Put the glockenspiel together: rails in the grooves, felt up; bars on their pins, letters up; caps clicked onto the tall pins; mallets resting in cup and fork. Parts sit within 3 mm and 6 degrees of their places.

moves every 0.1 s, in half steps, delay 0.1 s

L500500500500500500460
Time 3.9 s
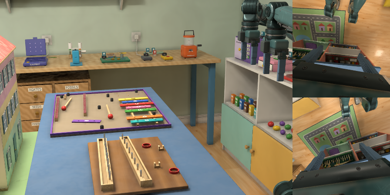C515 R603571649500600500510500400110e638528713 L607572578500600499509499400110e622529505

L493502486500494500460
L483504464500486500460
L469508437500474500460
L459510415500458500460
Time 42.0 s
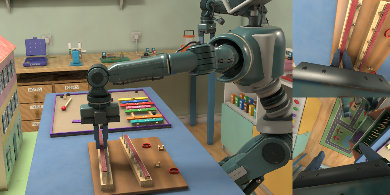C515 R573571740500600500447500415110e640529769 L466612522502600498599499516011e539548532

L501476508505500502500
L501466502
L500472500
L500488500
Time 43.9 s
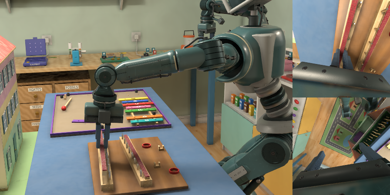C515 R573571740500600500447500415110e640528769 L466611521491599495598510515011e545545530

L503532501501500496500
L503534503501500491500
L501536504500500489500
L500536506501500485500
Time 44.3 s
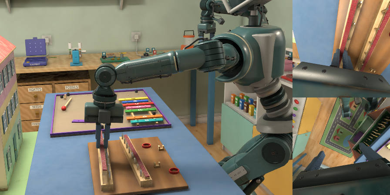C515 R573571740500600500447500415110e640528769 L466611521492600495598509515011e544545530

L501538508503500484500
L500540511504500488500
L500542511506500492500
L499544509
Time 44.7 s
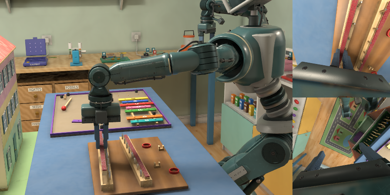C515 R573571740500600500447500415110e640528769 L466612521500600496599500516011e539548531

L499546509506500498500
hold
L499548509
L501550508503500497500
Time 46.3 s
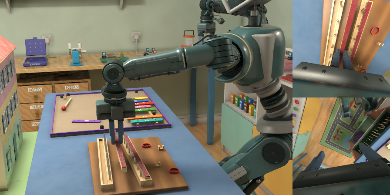C515 R572571740501600500447500415110e640528769 L478613524501600500598499519011e551543528

L500540500
L500526500
L500514500
hold
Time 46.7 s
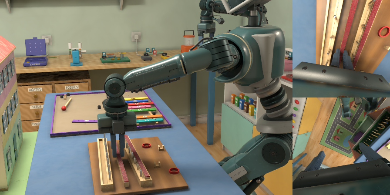C515 R572571740501600500447500415110e640528769 L478620523501600500598499519011e550544529

hold
hold
L500504500
L500506500
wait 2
L500506500500500500510
L500506500500500500508
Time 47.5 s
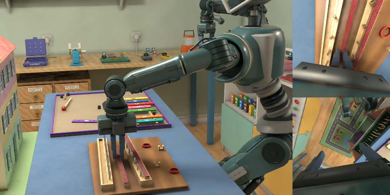C515 R573571740500600500447500415110e640528769 L478621523501600500598499519011e549544529

hold
hold
L501498496
L502498487
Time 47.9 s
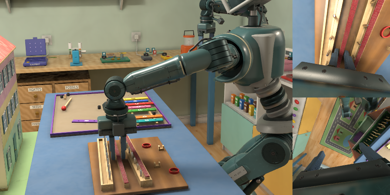C515 R573571740501600500447500415110e640528769 L478621523501600500598499519019e549544529

L505498479
L505498477
L504496482
L501498491
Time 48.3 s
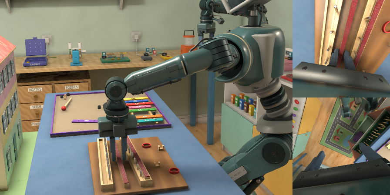C515 R573571740501600500447500415110e640528769 L479621520501600500598499519019e550544529

hold
hold
hold
L500500500500500500481
hold
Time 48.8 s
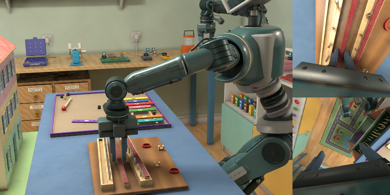C515 R573571740501600500447500415110e640528769 L479620519501600500598499519019e550544528

hold
hold
L500490500
L500470500
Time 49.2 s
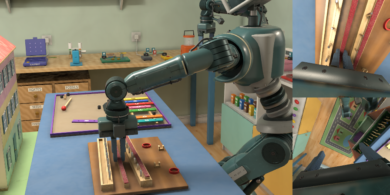C515 R573571740501600500447500415110e640528769 L479620519501600500598499519011e550544528

L500448500
L502434499
L489436500501502497500e496500501
L467450497502504499500
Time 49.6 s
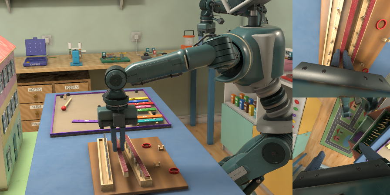C515 R573571740501600500447500415110e640528769 L479611519501600500598499519011e552541529

L450472496500506500500
L447494495
L458510496500502500500
L476520498500502500500
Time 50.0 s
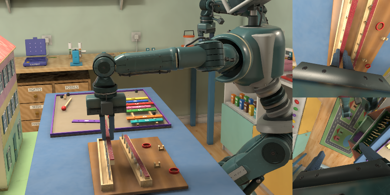C515 R572571740501600500447500415110e640528769 L470604518502600500599498516011e543545530

L491520499
hold
hold
hold
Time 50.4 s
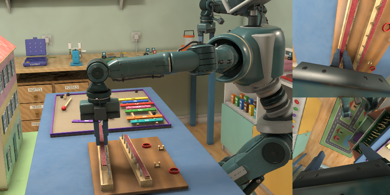C515 R572571740501600500447500415110e640528769 L467607517502600500599498515011e540547531

hold
hold
L499514498494500508500
L499528496489500517500
L501530497491500516500
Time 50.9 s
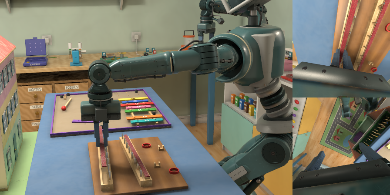C515 R572571740501600500447500415110e640528769 L467609517498600497599503515011e541547531

L502526499495500510500
L500518500
L499510498
L499506498
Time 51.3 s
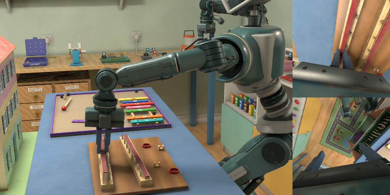C515 R572571740501600500447500415110e640528769 L467614517491599494598509515011e545545530

L500506500
L503504501
L503504501
L503504501499500498500
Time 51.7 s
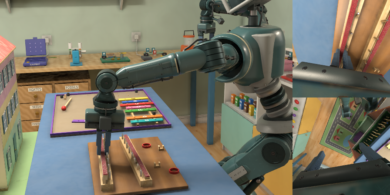C515 R573571740501600500447500415110e640528769 L467615517491599495598510515011e545545530

L501504502498500494500
L499504503499500490500
L498504505502500489500
L498506507505500490500
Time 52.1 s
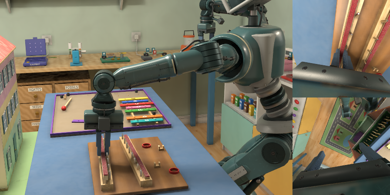C515 R573571740501600500447500415110e640528769 L467616517496600494599505515011e543546530

L497506510503500490500
L497508510504500494500
L499508509
L499506504
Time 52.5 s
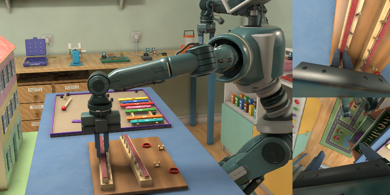C515 R572571740501600500447500415110e640528769 L467617517502600497599499515011e539548531

L499506504503500501500
L499508504
L499506504502500499500
L499504503
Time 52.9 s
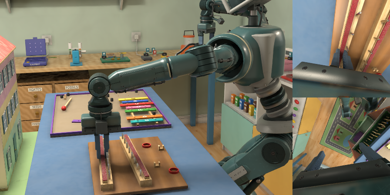C515 R573571740501600500447500415110e640528769 L467618517501600499599499515011e539548531

hold
hold
hold
L499502504503500501511
hold
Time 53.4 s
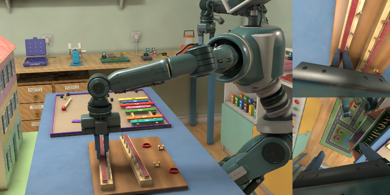C515 R573571740501600500447500415110e640528769 L467618517502600498599499515012e539549532

hold
hold
L499486498
L499462498
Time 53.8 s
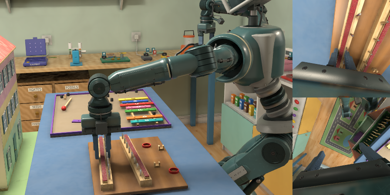C515 R573571740501600500447500415110e640528769 L467618518501600499599499515022e539548531

L502438512500496500500
L507424538500490500500e517488494
L512434572500482500500
L517460602502474499500
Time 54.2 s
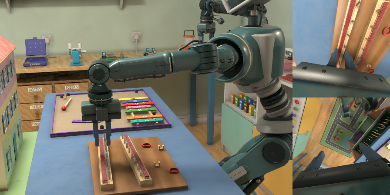C515 R572571740501600500447500415110e640528769 L467604523501600499598499520022e543545530

L521484622501466497500
L522496628501460497500
L522502630502456499500
L522502630502452499500e482514504
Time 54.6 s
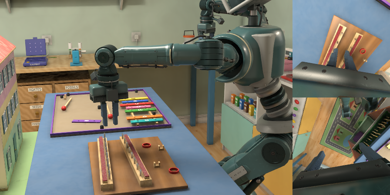C515 R573571740501600500447500415110e640528769 L471601546501600499591499541022e544543530

L522502630502450499500
L520502631502448499500
L522502630502446499500
L522500628502446499500
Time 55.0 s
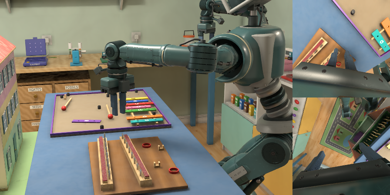C515 R573571740501600500447500415110e640528769 L476601577501600500567500574022e535549533

L522500628501446497500
L522502628499446498500
L522502628500446500500
L522500628500448500500e416568587
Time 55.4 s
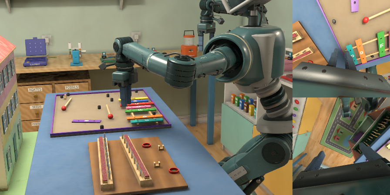C515 R572571740501600500447500415110e640528769 L481601605500600500533500594022e518565545

L522500628500452500500e422550597
L522500630500454500500e429516599
L520502624502460499500e440492595
L518500612502466499500e452478587
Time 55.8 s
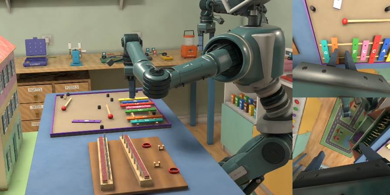C515 R572571740501600500447500415110e640528769 L485601629500600500502500600022e505570561

L517506598500474500500e463474576
L513512580500480500500e474482564
L509518556502488499500e485500548
L505522532
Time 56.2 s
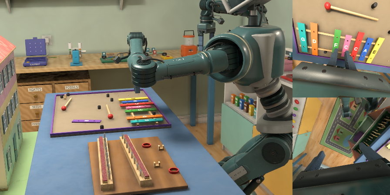C515 R573571740501600500447500415110e640528769 L489603652500600500481500598022e496566580

L503520514
L502512506500500500500
hold
hold
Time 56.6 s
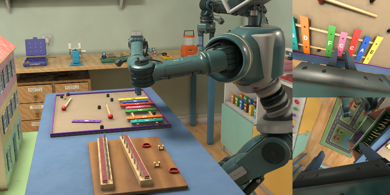C515 R572571740501600500447500415110e640528769 L489606655500600500480500598022e495568582

hold
hold
L499524498500500500516
L497548499
L497558499499500503500
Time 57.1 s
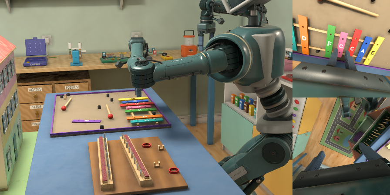C515 R573571740501600500447500415110e640528769 L489611655500600500480500598032e496570581

L498556501
L500546500
L499534498
L500516500
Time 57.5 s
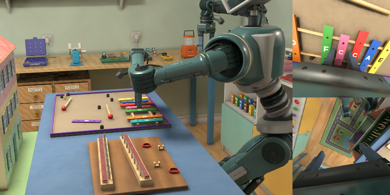C515 R572571740501600500447500415110e640528769 L489621655499600500480500598038e497573580

L500504500
L500500500
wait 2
L500500500500500500462
hold
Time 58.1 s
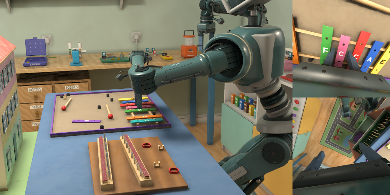C515 R573571740501600500447500415110e640528769 L489622655499600500480500598038e497574580

hold
hold
hold
hold
L500486500
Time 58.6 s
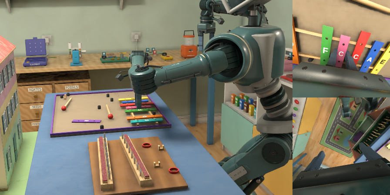C515 R573571740501600500447500415110e640528769 L489622655499600500480500598025e497574580

L500464500
L499438490
L496418472
L490420442
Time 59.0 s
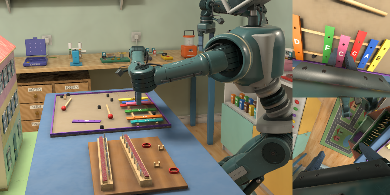C515 R572571740501600500447500415110e640528769 L489615654499600500480500598025e496571580

L485446410
L480472388
L479490378
L479498378
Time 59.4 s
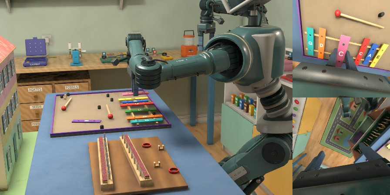C515 R572571740501600500447500415110e640528769 L485602633499600500480500598025e505564559

L479502378
L477500379
L476500377
L478500376
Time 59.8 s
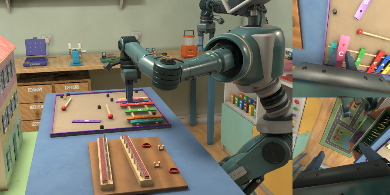C515 R572571740501600500447500415110e640528769 L480602607499600500480500598025e521560541

L479500378
L479500378e566482458
L477500379
L479502385
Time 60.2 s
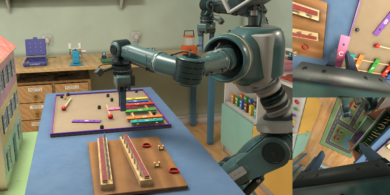C515 R573571740501600500447500415110e640528769 L477602583499600499480500598025e533556534

L482506394498500501500
L483512410
L486520431
L492528452
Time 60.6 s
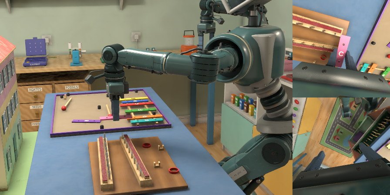C515 R573571740501600500447500415110e640528769 L472603561499600499480500598025e541553530

L496530476
L497524492
hold
L500502500
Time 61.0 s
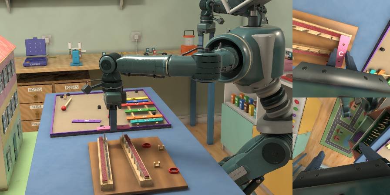C515 R572571740501600500447500415110e640528769 L471609554499600499480501598025e543552529

hold
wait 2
L500504500498500501500
L501508502
L501510502
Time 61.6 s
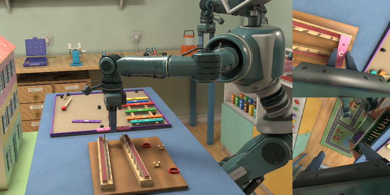C515 R572571740501600500447500415110e640528769 L471610554499600498480502598025e543552529

L500508500
L500508500
L500508500
L500510500
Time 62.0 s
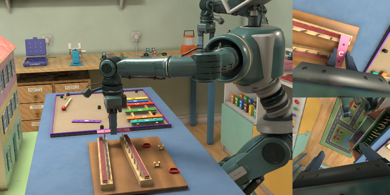C515 R572571740501600500447500415110e640528769 L471612554499600498480502598025e543552530

L500510500
L500510500
L500510500
L500512500498500501500
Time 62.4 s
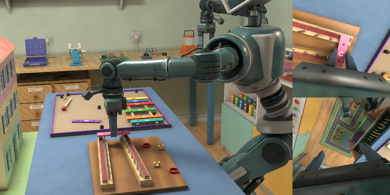C515 R572571740501600500447500415110e640528769 L471614554499600498480502598025e543552530

L498512501
L500508500
L500506500e500506500
Le500506500
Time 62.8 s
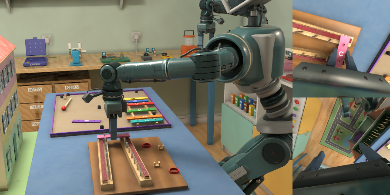C515 R573571740501600500447500415110e640529769 L471617554499600497480502598025e542552530

hold
hold
hold
L500500500500500500510
L500500500500500500506
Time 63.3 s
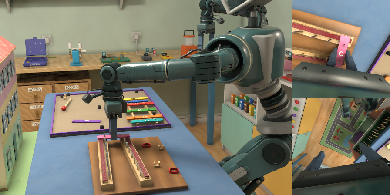C515 R573571740501600500447500415110e640529769 L471617554499600497480502598025e542553530

hold
hold
L500486500
L502462499
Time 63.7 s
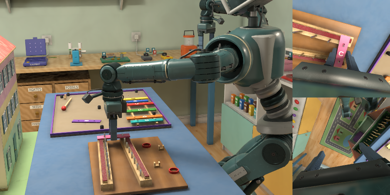C515 R572571740501600500447500415110e640529769 L471616554499600497480502598031e542553530

L493440515502502499500
L479430543502504499500
L463442575500508500500
L448468599500512500500
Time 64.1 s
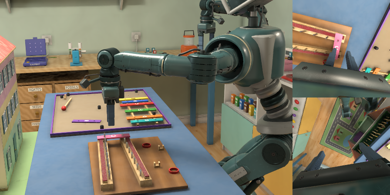C515 R573571740501600500447500415110e640529769 L468604560499600498482502598031e540554531

L440490612501516497500
L439498617501518497500e405530567
L441500616502518499500e410520576
L441500616500518500500e418518586
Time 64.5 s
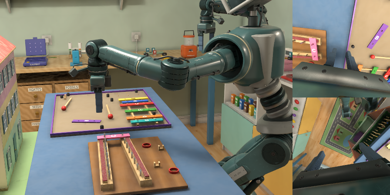C515 R572571740500600500447500415110e640528769 L456601584500600499494501600031e520560542

L442500612500516500500e424514592
L448502605502514499500
L455504590503510501500
L462510573501508502500
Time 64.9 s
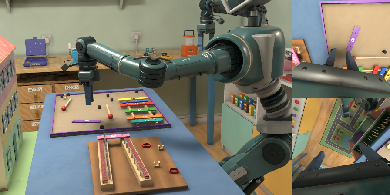C515 R573571740501600500447500415110e640529769 L443602609501600500506500600031e501563566

L472518552
L483524531
L494522513
L499512503
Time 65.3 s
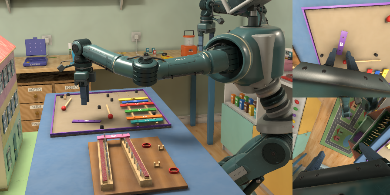C515 R572571740501600500447500415110e640528769 L438605617500600500508500600031e498564573

hold
hold
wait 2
L500518500500500500507
L500536500
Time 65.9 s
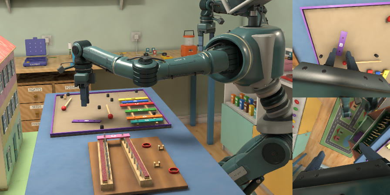C515 R573571740501600500447500415110e640528769 L438606617500600500508500600031e498565573

L500550500
L498554501
L499550498
L499542498
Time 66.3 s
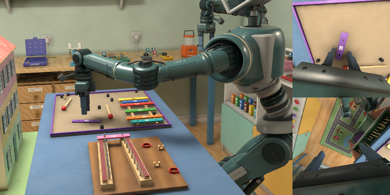C515 R573571740501600500447500415110e640529769 L438617617500600500508500600038e499569573

L500532500
L501522502499502503500
L500512500
L499504498500500500500
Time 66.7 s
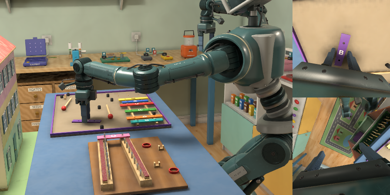C515 R572571740501600500447500415110e640529769 L438623617499600499509501600038e499571572

hold
hold
hold
L500500500500500500462
hold
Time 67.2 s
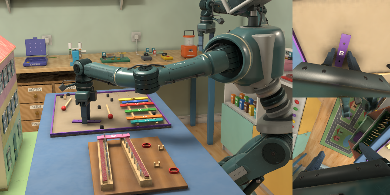C515 R573571740501600500447500415110e640529769 L438624617499600500508500600038e499571572

hold
hold
hold
hold
L500486500
